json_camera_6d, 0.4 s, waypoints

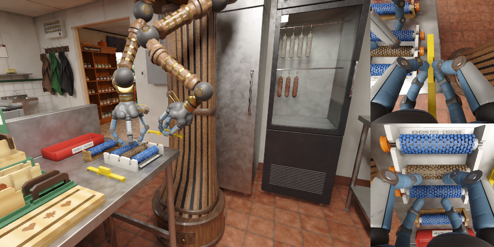R -254 73 897, 3 96 27, -96 10 -26, 65, tips 0 -42 179, 42 0 179, 0 42 179, -42 0 179. L -99 31 953, -62 58 52, -9 -72 69, 9, tips 0 12 176, 15 -6 176, 5 -16 173, -10 3 175. Base. Camera 390, -3 -96 -26
{"right": {"position": [-0.254, 0.073, 0.897], "rotation": [0.279, 0.249, -0.927, -0.960, 0.101, -0.262], "gripper": 0.065, "thumb": [0.000, -0.042, 0.179], "index": [0.042, 0.000, 0.179], "middle": [0.000, 0.042, 0.179], "ring": [-0.042, 0.000, 0.179]}, "left": {"position": [-0.099, 0.031, 0.953], "rotation": [-0.776, -0.378, -0.504, -0.095, -0.721, 0.687], "gripper": 0.009, "thumb": [0.000, 0.012, 0.176], "index": [0.015, -0.006, 0.176], "middle": [0.005, -0.016, 0.173], "ring": [-0.010, 0.003, 0.175]}, "base": [0.000, 0.000, 0.000]}

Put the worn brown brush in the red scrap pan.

{"right": {"position": [-0.230, 0.119, 0.896], "rotation": [0.279, 0.245, -0.929, -0.960, 0.100, -0.262], "gripper": 0.065, "thumb": [0.000, -0.043, 0.179], "index": [0.042, 0.000, 0.179], "middle": [0.000, 0.042, 0.179], "ring": [-0.042, 0.000, 0.179]}, "left": {"position": [-0.098, 0.031, 0.952], "rotation": [-0.776, -0.378, -0.504, -0.095, -0.721, 0.686], "gripper": 0.000, "thumb": [0.005, -0.025, 0.142], "index": [-0.033, 0.016, 0.128], "middle": [-0.013, 0.025, 0.135], "ring": [0.033, -0.016, 0.133]}, "base": [0.000, 0.000, 0.000]}
